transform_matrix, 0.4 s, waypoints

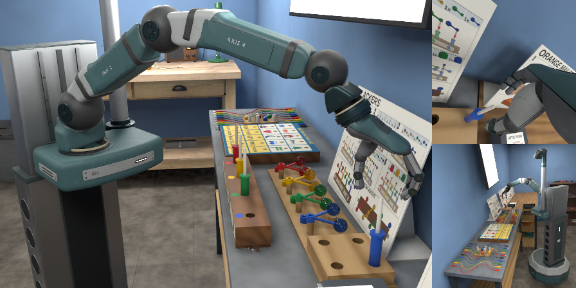R 758 247 205, 0 0 -100, 95 32 0, 64, tips 15 7 124, 24 86 125, 6 86 125. Base. Camera 1101 -461 541, -71 63 -32, 67 74 -2
matrix: -0.317 0.948 0.000 0.758 0.948 0.317 -0.002 0.247 -0.002 -0.001 -1.000 0.205; gripper: 0.064; thumb: 0.015 0.007 0.124; index: 0.024 0.086 0.125; middle: 0.006 0.086 0.125
base: 0.000 0.000 0.000

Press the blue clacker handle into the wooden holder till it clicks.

matrix: -0.309 0.951 0.001 0.758 0.951 0.309 -0.002 0.246 -0.003 0.000 -1.000 0.169; gripper: 0.049; thumb: 0.015 0.016 0.124; index: 0.024 0.078 0.125; middle: 0.006 0.078 0.125
